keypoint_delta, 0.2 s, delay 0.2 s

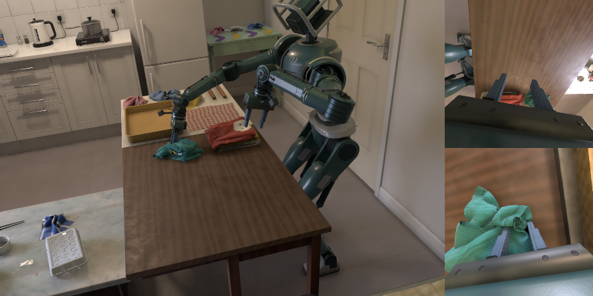R -310 857 1661, -28 93 -26, -26 18 95, 37. L 65 644 1356, -28 96 2, -94 -27 -23, 50. Base. Camera 1656, -4 48 88, 100 9 0

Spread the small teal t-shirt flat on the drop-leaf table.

R502502492497502509502499493 L500500500 B500500500
